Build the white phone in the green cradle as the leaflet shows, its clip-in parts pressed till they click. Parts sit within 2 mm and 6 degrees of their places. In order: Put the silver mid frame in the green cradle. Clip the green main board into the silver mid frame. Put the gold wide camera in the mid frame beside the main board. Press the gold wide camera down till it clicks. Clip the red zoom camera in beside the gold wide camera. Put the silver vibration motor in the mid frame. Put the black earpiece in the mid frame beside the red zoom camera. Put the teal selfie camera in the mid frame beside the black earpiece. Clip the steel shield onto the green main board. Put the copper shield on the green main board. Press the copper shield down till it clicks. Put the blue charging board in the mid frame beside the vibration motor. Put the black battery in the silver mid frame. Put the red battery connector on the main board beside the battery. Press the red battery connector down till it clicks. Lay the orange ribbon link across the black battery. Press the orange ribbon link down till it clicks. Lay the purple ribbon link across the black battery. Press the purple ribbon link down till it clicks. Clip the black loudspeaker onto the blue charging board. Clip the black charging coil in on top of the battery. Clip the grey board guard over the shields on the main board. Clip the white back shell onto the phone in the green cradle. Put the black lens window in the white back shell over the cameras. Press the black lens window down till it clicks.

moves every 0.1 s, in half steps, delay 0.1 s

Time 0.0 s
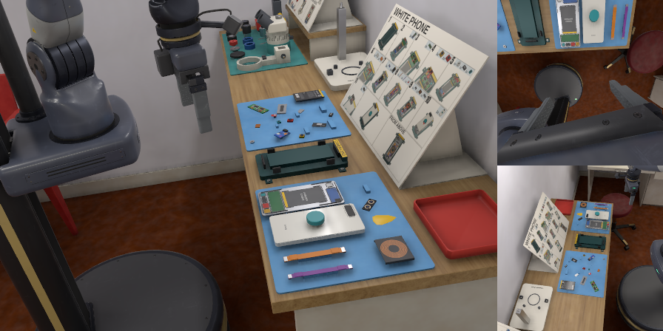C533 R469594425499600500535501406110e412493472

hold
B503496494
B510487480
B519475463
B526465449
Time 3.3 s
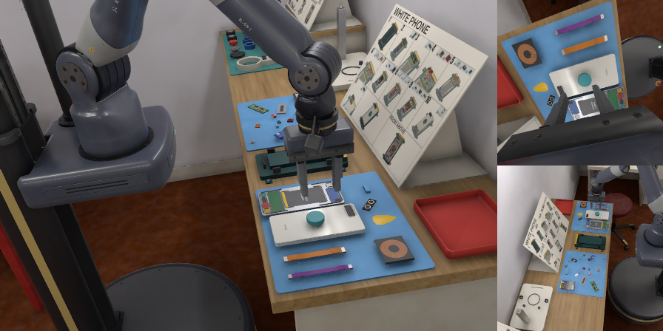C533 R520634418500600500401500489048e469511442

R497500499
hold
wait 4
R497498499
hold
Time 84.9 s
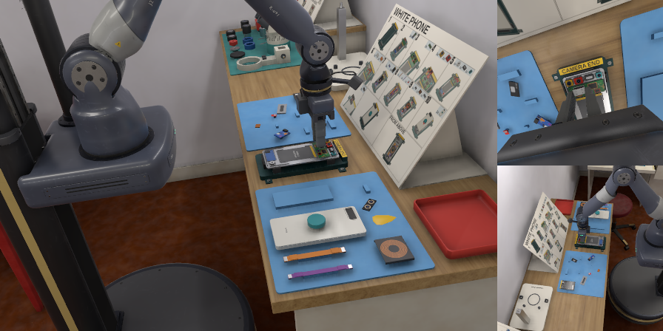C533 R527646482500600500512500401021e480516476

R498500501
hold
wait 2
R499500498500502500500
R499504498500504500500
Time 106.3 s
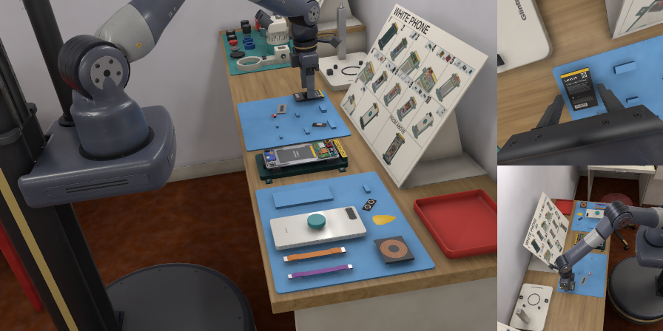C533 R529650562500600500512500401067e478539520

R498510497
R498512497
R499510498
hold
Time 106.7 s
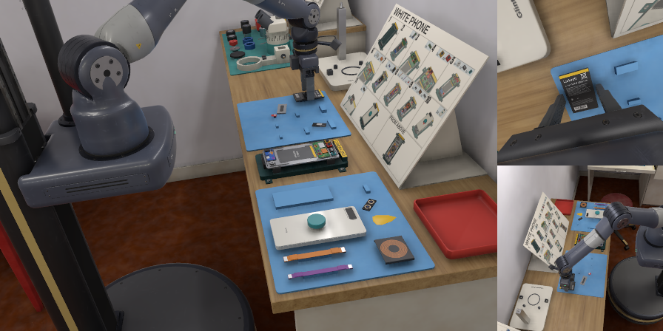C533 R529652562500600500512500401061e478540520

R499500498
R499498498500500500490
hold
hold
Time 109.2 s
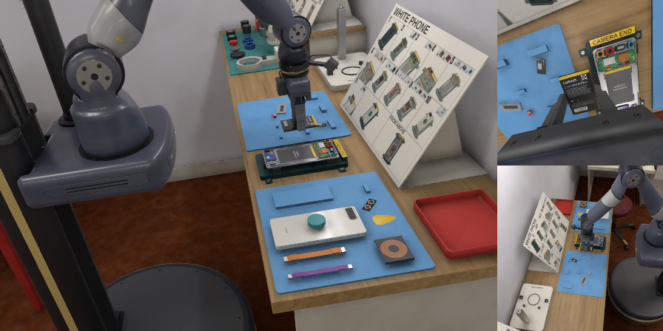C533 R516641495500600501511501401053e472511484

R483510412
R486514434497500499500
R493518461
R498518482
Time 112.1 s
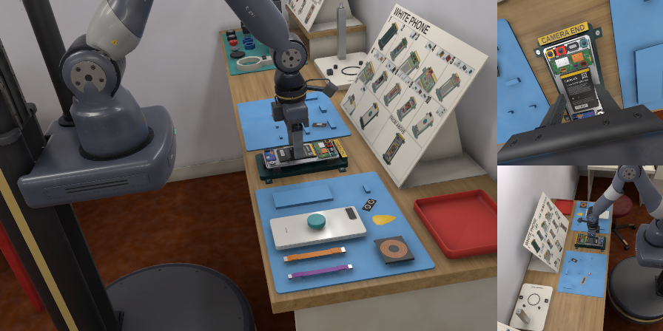C533 R513646477500600500512500401058e475511474

R484478582
R479488604
R477494618
R476498624503502501500
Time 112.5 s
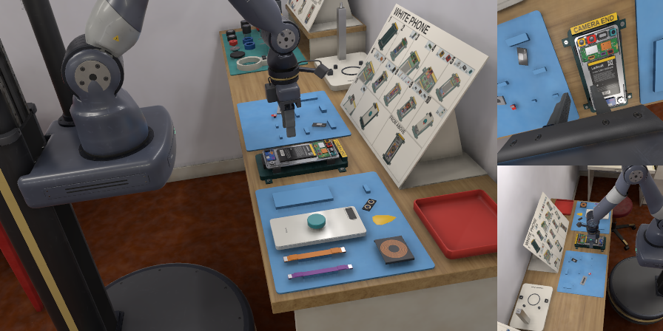C533 R510641490500600499512499401040e470508483

R476500624
R475502619
R478508612
R481518593
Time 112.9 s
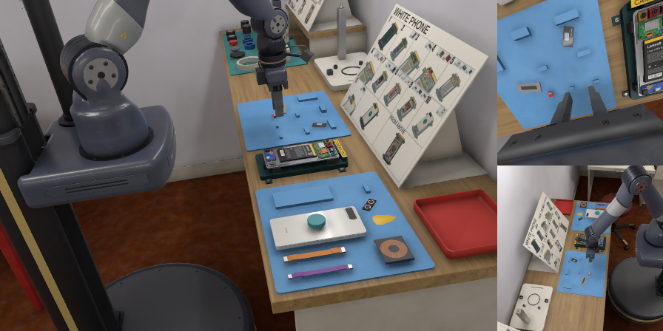C533 R505641517500600499511499401033e466510497

R484532569
R491536540
R497530517
R499518503
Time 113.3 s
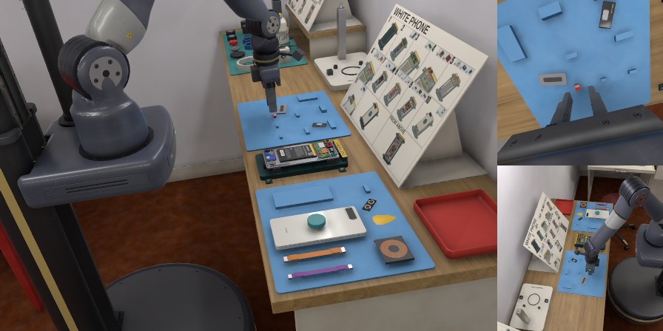C533 R502647536500600499511499401033e466516508

R499508498
R499504498
hold
hold
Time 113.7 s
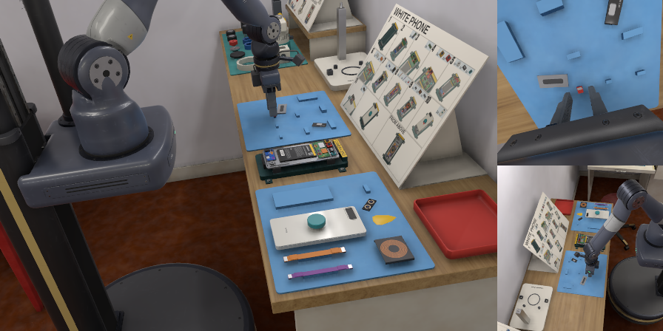C533 R502650536500600500511500401033e468518509

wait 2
R501502497500500500484
R501508497
R501512497
R499510498
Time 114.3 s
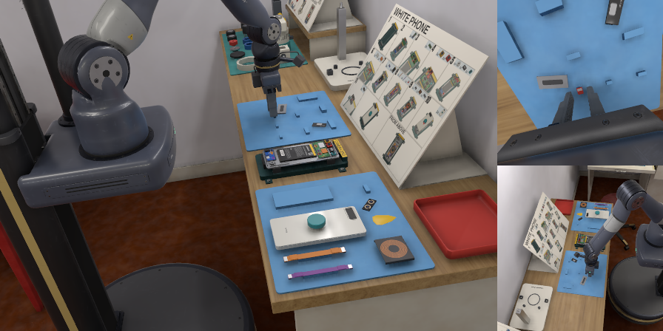C533 R502651536500600500511500401023e468519510

R499506498
R499500498
hold
R499498498500500500492
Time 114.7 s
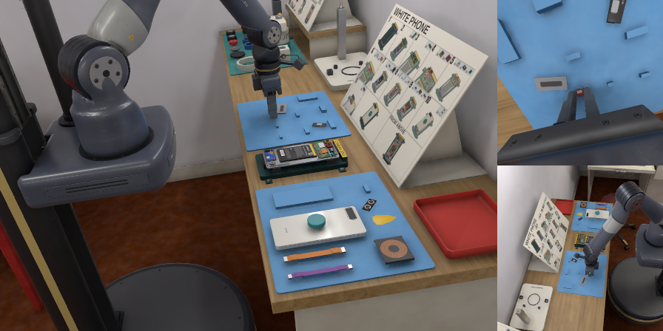C533 R502653536500600500511500401017e469520510

hold
hold
hold
hold
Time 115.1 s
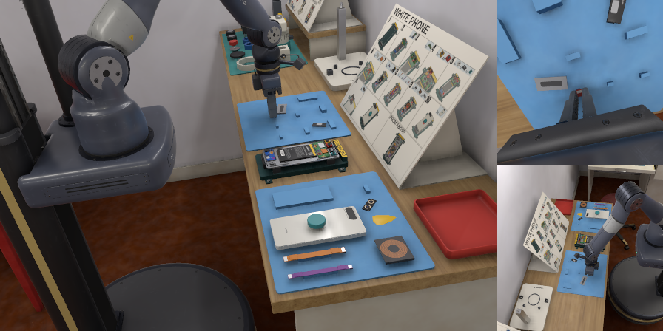C533 R502653536500600500511500401010e469520510

R499498498500500500497
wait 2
R499488498
R501476497
R504460488
R507452471
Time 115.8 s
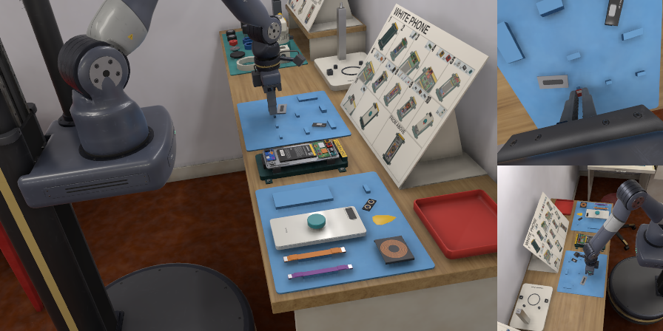C533 R502649536500600500511500401010e468518509

R520456438
R532468405
R540484385
R542494378
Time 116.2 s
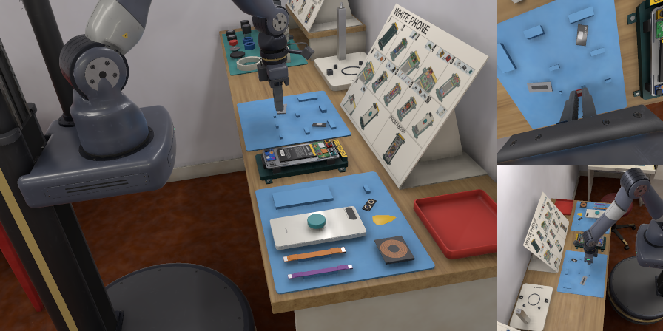C533 R507641521500600500511500401010e467512499

R545500372
R547500371
R545500374
R540502385
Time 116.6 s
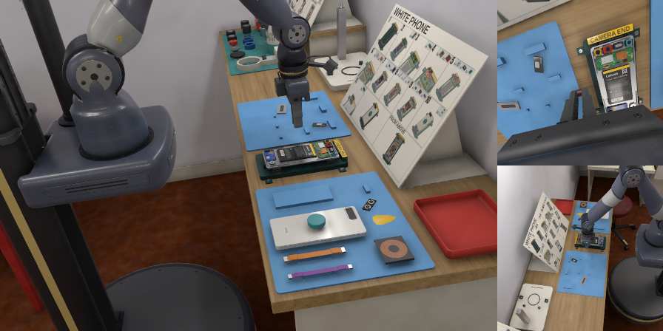C533 R517641494500600501511501401010e472510484

R534508401
R525516424
R518520451
R507520475
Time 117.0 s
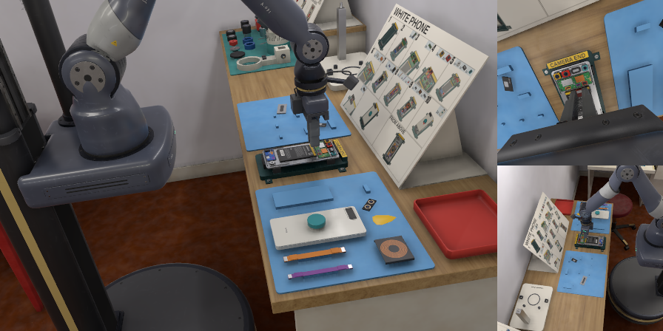C533 R524643475499600501511501401010e477513472

R502514492
R501508497499500498500
hold
R498500501
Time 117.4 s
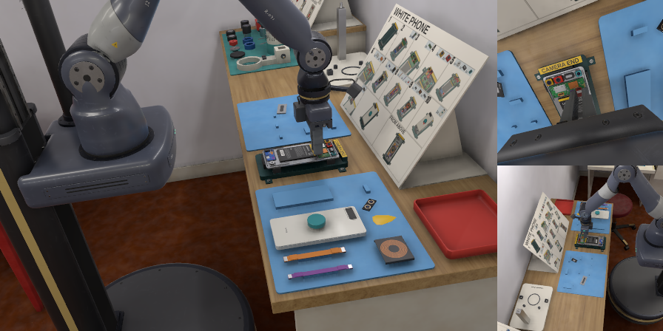C533 R525646473500600500511500401010e480515471

hold
hold
R499502498
R499504498
R500504500
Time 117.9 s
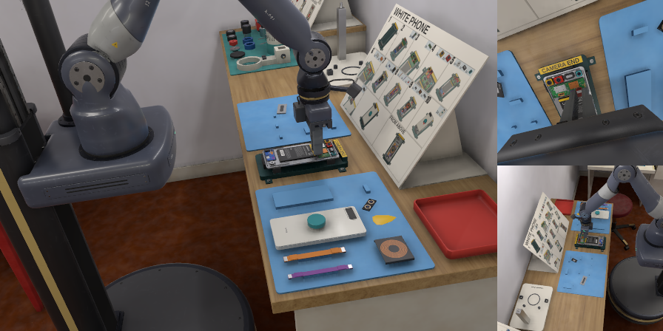C533 R525647473500600500511500401010e480515471

R500504500
R497504499
R499502498
hold
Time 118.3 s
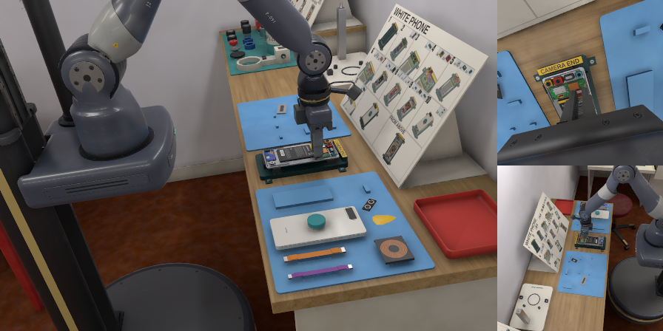C533 R525648473500600500511500401010e481516471

hold
R497502499500500500504
hold
R500496500
R500490500
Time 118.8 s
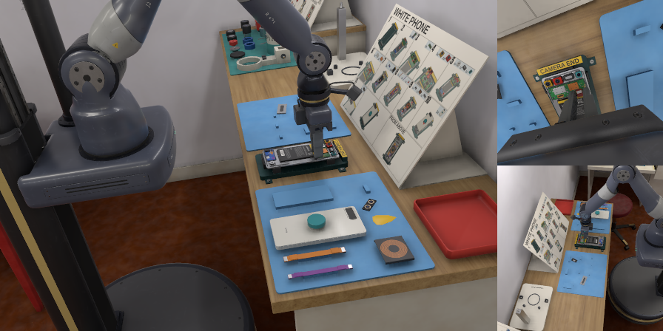C533 R525648473500600500511500401014e481516471

R500488500
R500492500
R502498499
hold
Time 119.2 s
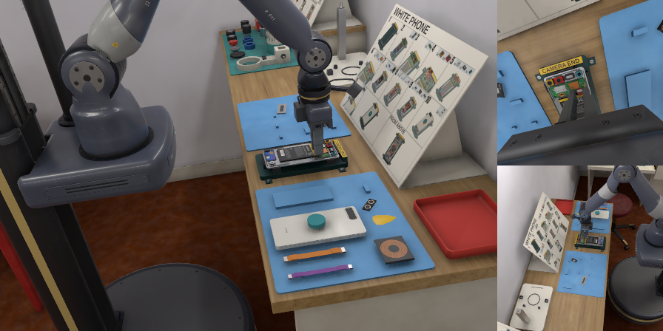C533 R525646473500600500511500401014e480515471

hold
R498500501500500500486
hold
R499498498
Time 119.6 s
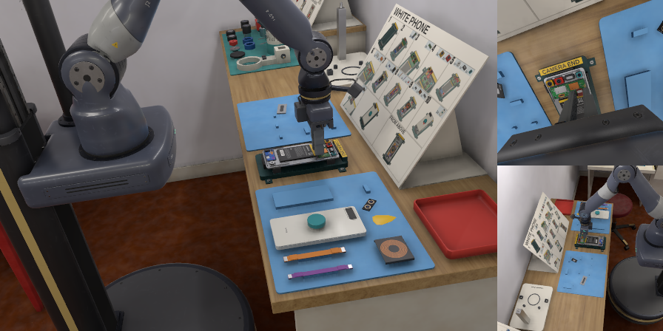C533 R525646473500600500511500401010e480516471

R499498498
hold
R497502499
R499506498
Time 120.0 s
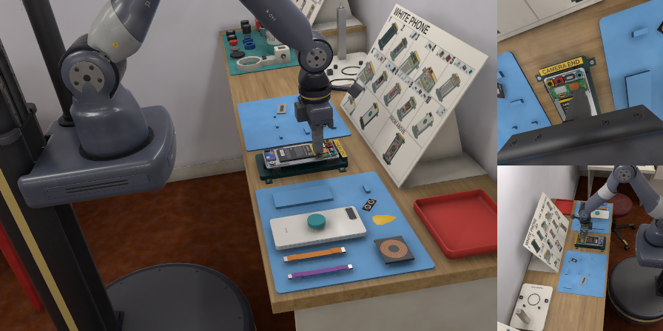C533 R525646473500600500511500401000e480516471

R500510500
R500510500
R497512499
R497514499
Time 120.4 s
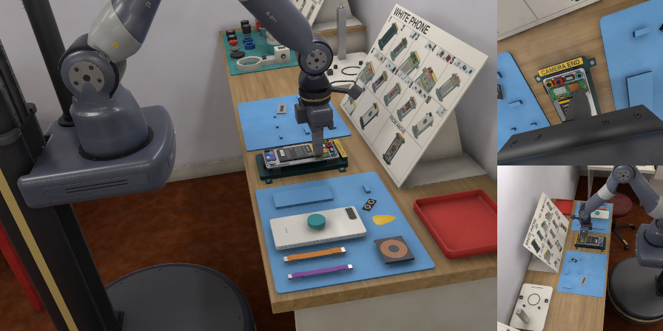C533 R525647473500600500511500401000e481516471

hold
hold
R499506498
R499502498
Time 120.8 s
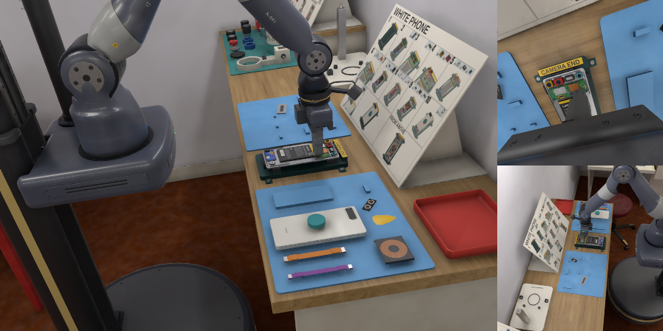C533 R525648473500600500511500401000e481516471

R499500498
hold
hold
R497490499
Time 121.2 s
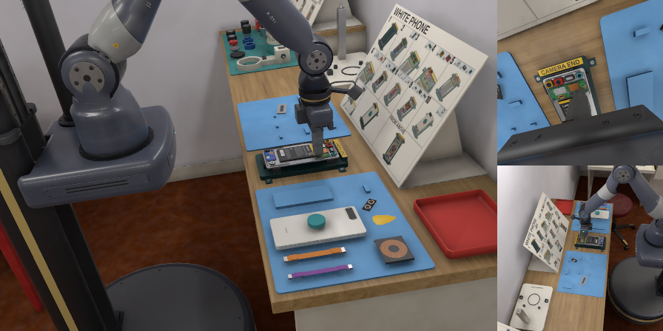C533 R525648473500600500511500401000e481516471

R498478497
R499470481
R498472458500500500534
R496480427
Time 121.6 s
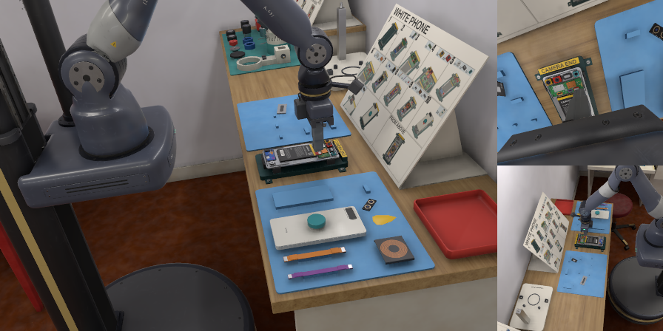C533 R525643470500600500511500401000e479514470

R494488400
R494494385
R494496375
R495500372
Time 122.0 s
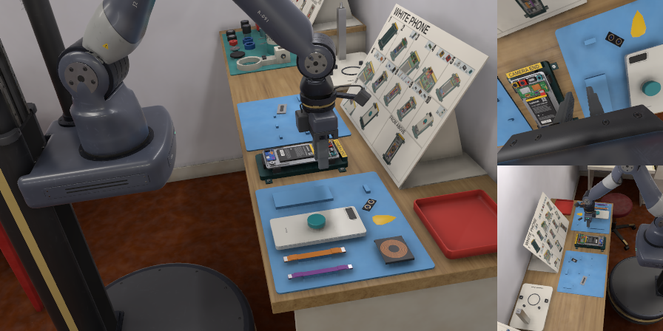C533 R524641449500600501511501401031e476512459

R494500371
R494500371
R494500371
R494504382
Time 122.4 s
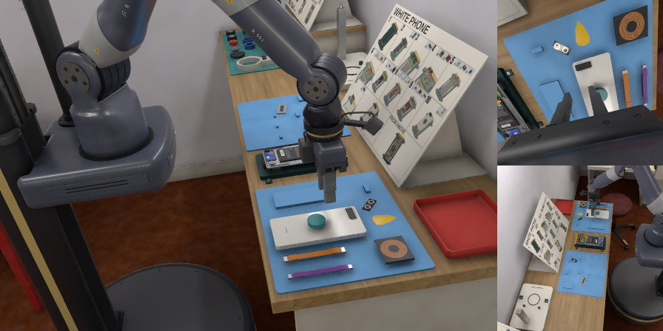C533 R523641424500600501511501401034e475515443

R494510390497498499500
R496522417
R497532439
R497532468
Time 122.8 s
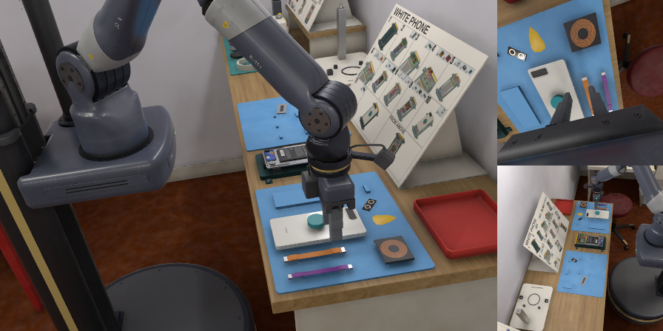C533 R522643401500600501512500401034e475521431

R499524491
R500516500
hold
R498500501
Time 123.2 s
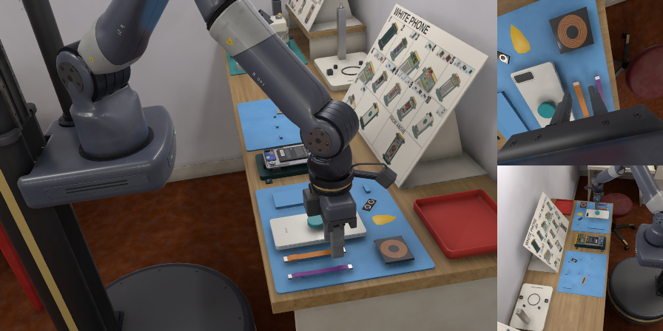C533 R522649397500600500512500401034e477525427

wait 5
R499500503
hold
hold
hold
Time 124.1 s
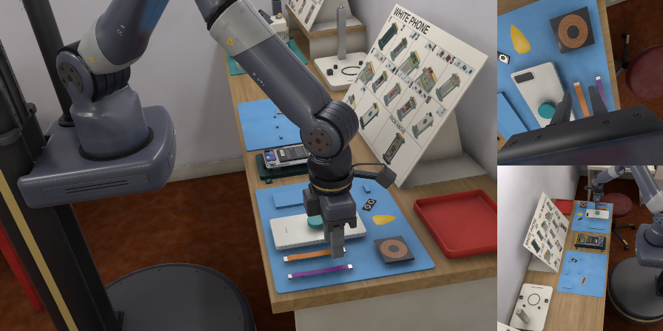C533 R522650397500600500512500401034e477525427

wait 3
R498504501500502500484
R498510504
R498510504
R497508502
R498506501
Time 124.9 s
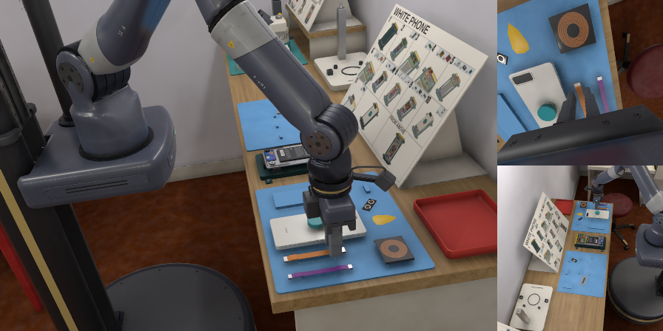C533 R522651398500600500511500401018e477526427

R498506501
hold
hold
R500498500500500500492
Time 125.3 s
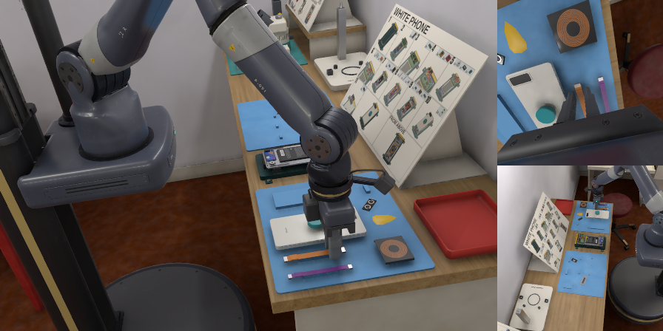C533 R522653398500600500511500401018e478527427

hold
R498498501
R498498501500500500497
hold
